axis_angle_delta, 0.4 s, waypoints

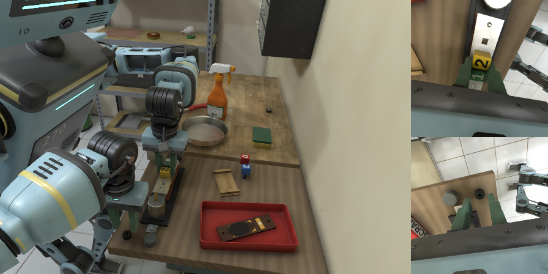R 405 -223 45, -1 0 -100, -100 -10 1, 31. L 440 -37 68, 0 0 -100, -100 -9 0, 27. Base. Camera 655 -587 563, -16 82 -55, 97 22 4

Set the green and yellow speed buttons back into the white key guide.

right position: 0.0 0.0 0.0
left position: 0.0 0.0 0.0; gripper: 3.9
base: 0.0 0.0 0.0
